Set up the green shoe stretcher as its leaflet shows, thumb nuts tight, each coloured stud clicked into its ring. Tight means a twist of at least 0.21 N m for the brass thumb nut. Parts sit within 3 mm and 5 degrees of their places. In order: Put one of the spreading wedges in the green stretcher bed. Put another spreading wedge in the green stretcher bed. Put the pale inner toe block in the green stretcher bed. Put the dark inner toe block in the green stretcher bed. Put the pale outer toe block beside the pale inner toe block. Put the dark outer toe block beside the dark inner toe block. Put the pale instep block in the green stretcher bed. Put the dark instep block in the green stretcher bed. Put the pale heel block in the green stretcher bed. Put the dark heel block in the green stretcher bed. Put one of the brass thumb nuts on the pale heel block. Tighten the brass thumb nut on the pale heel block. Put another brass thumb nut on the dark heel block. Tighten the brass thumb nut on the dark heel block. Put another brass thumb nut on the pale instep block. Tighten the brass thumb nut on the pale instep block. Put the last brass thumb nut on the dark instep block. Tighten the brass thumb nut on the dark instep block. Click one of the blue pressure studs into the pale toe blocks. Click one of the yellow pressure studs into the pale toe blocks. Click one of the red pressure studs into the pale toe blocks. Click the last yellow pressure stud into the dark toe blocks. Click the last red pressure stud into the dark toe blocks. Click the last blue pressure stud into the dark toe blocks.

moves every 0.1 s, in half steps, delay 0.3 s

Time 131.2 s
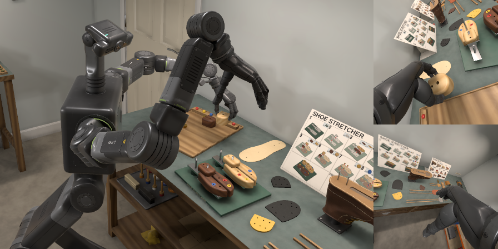C528 R536609493500600500600500505096t515488623i521606624m504606625r487607622l472604602e483622453 L552712672500600500424500565052t515487624i524420625m506420625r490457556l478459551e459661696

L492496434500572500500
L493496432500572500500e562498465
L493496435500572500500
L493496435500574500500
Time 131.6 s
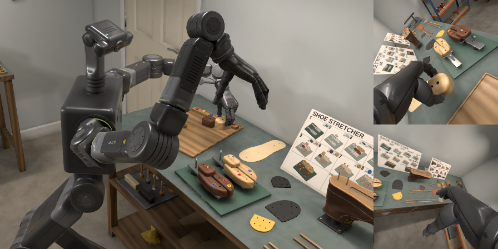C528 R536609493500600500600500505096t515488623i521606624m504606625r487607622l472604602e483622453 L551712661500600500460500591052t515487624i524420625m506420625r490457556l478459551e467662692

L493498435500572500500
L493498435502572501500
L492498434502572501500
L492496434500572500500e560492438
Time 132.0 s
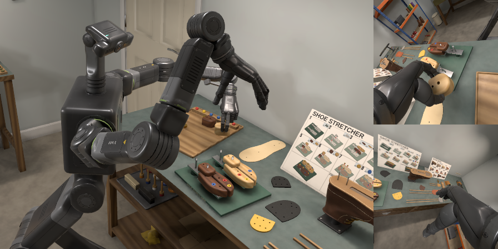C528 R537609492500600500600500505096t515488623i521606624m504606625r487607622l472604602e483622453 L550712648500600500509500600052t515487624i524420625m506420625r490457556l478459551e479663685

L493498435500572500500
L492502437500572500500
L493518445500560500500
L495538462500542500500t503472495
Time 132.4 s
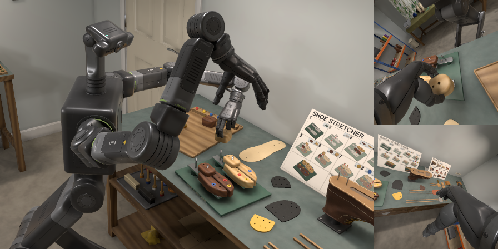C528 R537609492500600500600500505096t515488623i521606624m504606625r487607622l472604602e483622453 L549712635500600500556500583052t514487624i524420625m506420625r490457556l478459551e491663674

L497540482502522501500
L497522495
L497504500500502500500
hold
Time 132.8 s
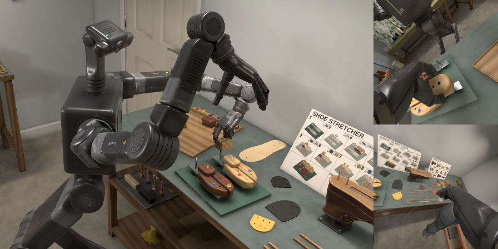C528 R537609492500600500600500505096t515488623i521606624m504606625r487607622l472604602e483622453 L548717625500600500582500557052t515487624i524420625m506420625r490457556l478459551e499664662

hold
hold
hold
L497498503
L497500503
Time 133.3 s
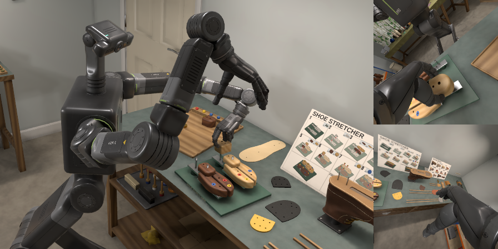C528 R536609492500600500600500505096t515488623i521606624m504606625r487607622l472604602e483622453 L548719625500600500583500556052t515487624i524420625m506420625r490457556l478459551e500666661

hold
L499498502
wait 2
L498496496503498503500
L498496490505496504500
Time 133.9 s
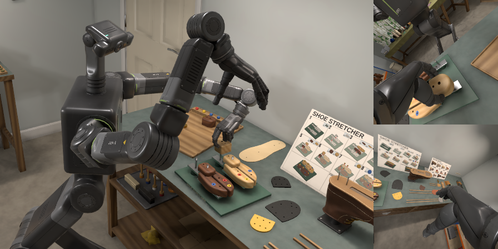C528 R536609492500600500600500505096t515488623i521606624m504606625r487607622l472604602e483622453 L548719625500600500583500556052t515487624i524420625m506420625r490457556l478459551e500666661

hold
L497500497
L499502502
L499504502
